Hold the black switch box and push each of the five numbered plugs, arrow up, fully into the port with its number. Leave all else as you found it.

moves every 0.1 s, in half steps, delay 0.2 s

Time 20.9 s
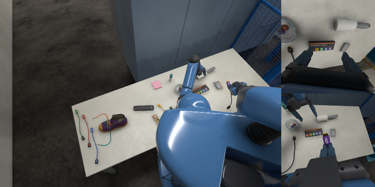C561 R653745398499578563589472536006e653764313 L616779440539592493586466539094e571752372

R492572521480500500500 L511552487481502510500
R491586525472500501500 L511552487475502511500
R491590525468502501500 L509546489472500513500
R490586523466502500500 L505540490472500515500
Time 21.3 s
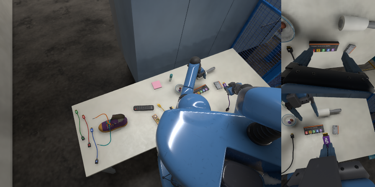C561 R651758401499585553589476539006e653764312 L618788438534592483588475541094e572751373

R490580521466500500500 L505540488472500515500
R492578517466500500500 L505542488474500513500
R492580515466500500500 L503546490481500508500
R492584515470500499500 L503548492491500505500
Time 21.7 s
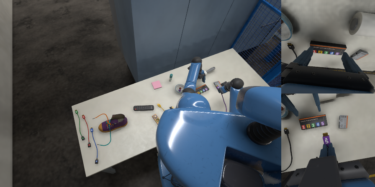C561 R649777407499596529590488543006e652761319 L620798435524590463589494544094e577742381

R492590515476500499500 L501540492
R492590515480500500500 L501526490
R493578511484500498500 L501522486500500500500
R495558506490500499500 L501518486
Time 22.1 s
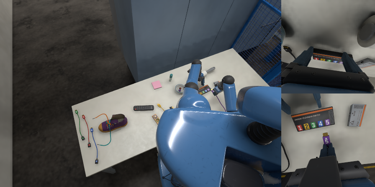C561 R648797410499600507590498544006e651756327 L621807434521588457590500545094e581733387

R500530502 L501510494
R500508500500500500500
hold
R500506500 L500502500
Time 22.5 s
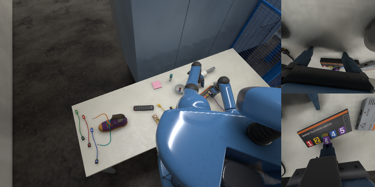C561 R647807411500600500590500544006e651753332 L621810431521588457590500545094e581735386

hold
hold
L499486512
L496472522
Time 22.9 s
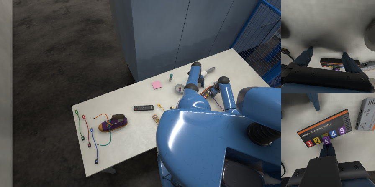C561 R647807411500600500590500544006e651753332 L621810431521588457590500544094e581735386

L499480508
L504498484
L504504484
hold
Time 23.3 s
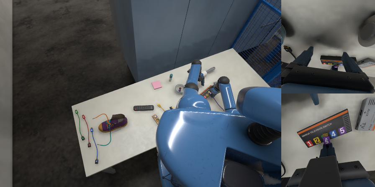C561 R647807411500600500590500544006e651753332 L620807433521588457590500544094e580734387

L500500500
hold
hold
hold
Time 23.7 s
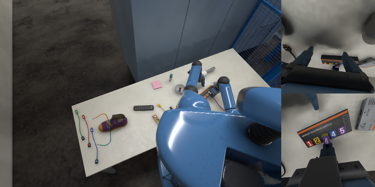C561 R647807411500600500590500544006e651753332 L621807431521588457590500544094e580737384

hold
L502500502
L502502504
hold
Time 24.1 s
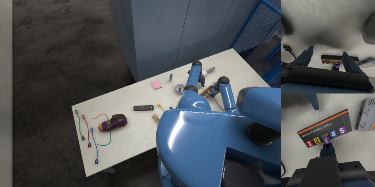C561 R647807411500600500590500544006e651753332 L621807431521588457590500545094e580737384

hold
hold
R502486500 L519494496500494500500
R504464500498498500500 L539488494500486500500
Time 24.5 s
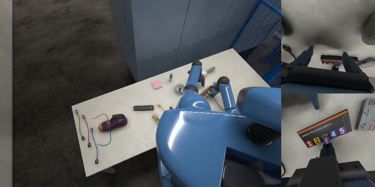C561 R647807411500600500590500544006e651753332 L621807432521588457590500544094e580736385

R520448500500492500500 L549484491500480500500
R541450496500484500500 L550486487500478500500
R559468494500480500500 L542498484500480500500
R569492495500480500500 L530512485500486500500
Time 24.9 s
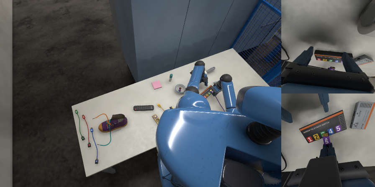C561 R650799411500600500588500548006e651752332 L629805430526588460584500555094e582738382

R561522496500482500500 L516522486500492500500
R546542501500486500500 L507522489
R524548502500492500500 L501524490
R506544505 L501530486
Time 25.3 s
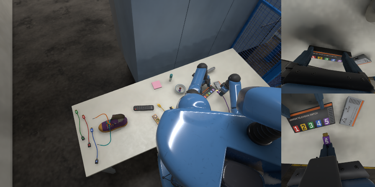C561 R663800410500600500580501560006e657753332 L635807427530588463578500562093e583742378

R500528504 L501532486
R502510504
hold
hold
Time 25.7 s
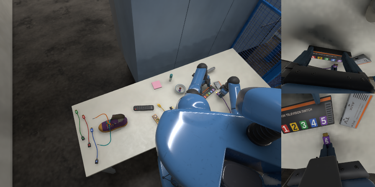C561 R665807411500600500578500562006e658752332 L635807427530588463578500562093e583741379

hold
hold
R504502504
R503502506
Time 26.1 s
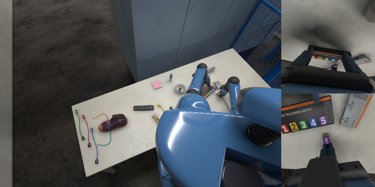C561 R665807411500600500579500562006e658753332 L635807427530588463578500562093e583741379

hold
hold
hold
R499508508498498498500
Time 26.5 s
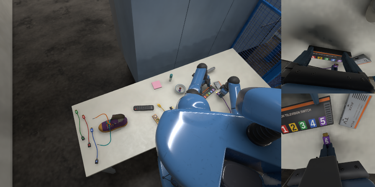C561 R665807411500600500579500562006e658752332 L635807427530588463578500562093e583741379

R497514512494498495500
R495514514493500493500
R494512515495500493500
R495508514
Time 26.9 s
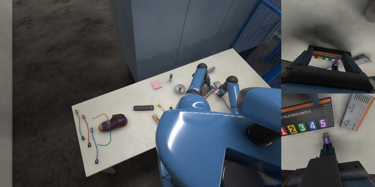C561 R664809412502600497578500563006e658751334 L635807427530588463578500562093e583741379

R497504510498500500500
R499502506
hold
hold
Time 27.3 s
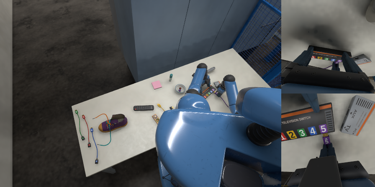C561 R663810414505600495578500562006e657748338 L635807427530588463578500562093e583741379

R497500508
R493500511502498502500
hold
hold
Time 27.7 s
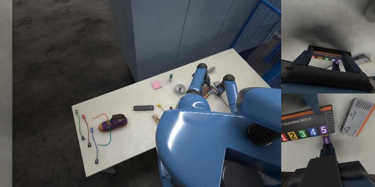C561 R662810415505600495578500563006e656747339 L635807427530588463578500562093e583741379

R495500510 L504532484498502500500
R492498515502500502500 L504532482498504500500
R488496521504500502500
R485496525508498503500 L506532483500506500500
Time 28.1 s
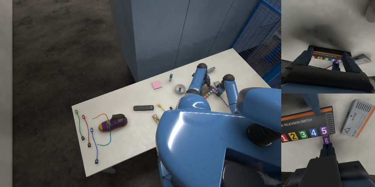C561 R662810415504600495578500563006e656746339 L635807427530588463578500562093e583741379

hold
hold
R499500508500500502500 L504532482498504498500
R504504498498500500500 L504532484498500498500
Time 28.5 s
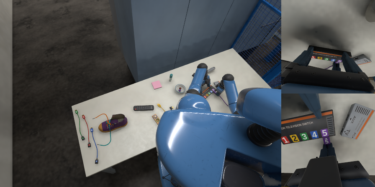C561 R661810416505600496578499563006e656746340 L635807427529588463578500562093e583741379

R506504499498500500500
hold
R504504498
hold
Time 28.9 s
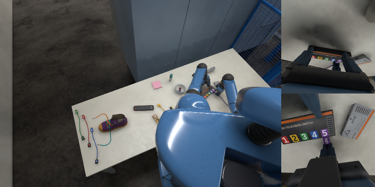C561 R661810416504600495578500563006e656746340 L635807427530588463578500562093e583741379

R504504498498502500514 L501530488
L499516494
R506500499 L498498500
R506476499 L500472502506500497500
R498446500502500498540 L498444504513500493500
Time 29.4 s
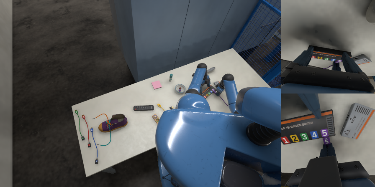C561 R661810416504600495578500562006e656746340 L635807427530588462578500562093e583741379

R481428494504500498500 L476432501519500492500
R463424490506502501500 L454432501527500493500
R439440488506504501500 L429454503531500493500
R415464483506504503500 L411480505531498495500
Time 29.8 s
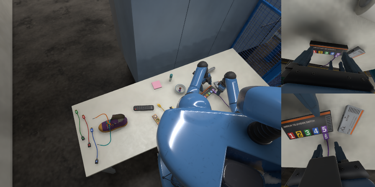C561 R661800416505600497578499562048e655747338 L633797428533589470578492562094e580748373

R404484480506504503500 L401496506528498499500
R402496480504504502500 L397500503526498503500
R400502477502506504500 L395502501523498506500
R400500477502506504500 L395502501521498508500
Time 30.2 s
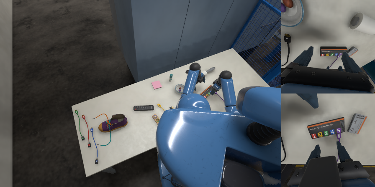C561 R641791412503600502580496559056e646751333 L612790429537593494577473559094e566761358

R400500477502506504500 L395502501519498508500
R400502477500506504500 L393502501517498510500
R400502477 L393502501515498512500
R402500478498504502500 L395502501513498509500
